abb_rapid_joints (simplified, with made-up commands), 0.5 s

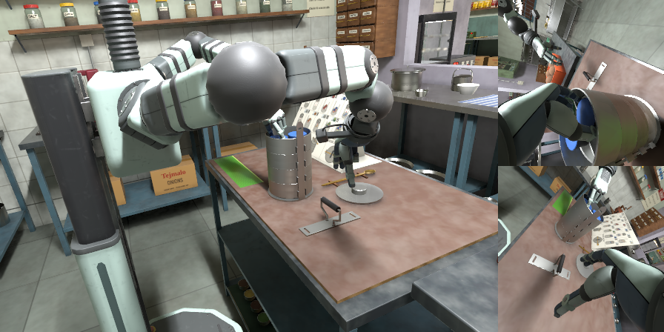R joints 140 72 41 105 51 -34 -116, 442 -309 976, 1 1 -100, 37 93 1, 81, tips 13 -10 103, 20 89 104, 5 90 105, -8 34 55. L joints 118 33 68 121 37 0 -89, 437 9 981, 28 3 -96, -9 100 1, 35, tips 13 -7 105, 12 -72 105, 5 -38 53, -8 -36 47. Torso joints 718. Base. Camera 32 -829 1268, 32 87 -37, 92 -37 -9
T_ROB_R: MoveAbsJ [139.7,71.5,41.2,105.5,50.8,-33.7,-115.7], v10, fine, tool0;
T_ROB_R: g_MoveTo 80.6;
T_ROB_R: Set_thumb [12.8,-10.3,103.0];
T_ROB_R: Set_index [19.9,88.8,104.0];
T_ROB_R: Set_middle [5.3,89.9,105.3];
T_ROB_R: Set_ring [-8.3,34.0,55.3];
T_ROB_L: MoveAbsJ [118.0,33.1,68.3,120.9,36.6,0.1,-88.8], v10, fine, tool0;
T_ROB_L: g_MoveTo 35.2;
T_ROB_L: Set_thumb [12.6,-7.0,104.5];
T_ROB_L: Set_index [12.5,-72.0,105.2];
T_ROB_L: Set_middle [5.3,-37.6,53.2];
T_ROB_L: Set_ring [-8.4,-35.7,47.4];
Set_torso [718.1];
Set_base [0.0,0.0,0.0];

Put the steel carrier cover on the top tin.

T_ROB_R: MoveAbsJ [136.5,69.2,42.0,105.2,46.8,-31.6,-111.6], v30, fine, tool0;
T_ROB_R: g_MoveTo 72.7;
T_ROB_R: Set_thumb [12.8,-2.3,104.0];
T_ROB_R: Set_index [19.9,77.8,105.0];
T_ROB_R: Set_middle [5.3,82.9,105.3];
T_ROB_R: Set_ring [-8.3,34.0,55.4];
T_ROB_L: MoveAbsJ [120.2,33.5,69.0,120.7,37.5,-2.3,-87.6], v20, fine, tool0;
T_ROB_L: g_MoveTo 39.5;
T_ROB_L: Set_thumb [12.5,-4.2,104.6];
T_ROB_L: Set_index [12.4,-75.0,105.3];
T_ROB_L: Set_middle [5.3,-36.6,58.2];
T_ROB_L: Set_ring [-8.4,-34.7,51.4];
Set_base [0.2,0.2,0.0];
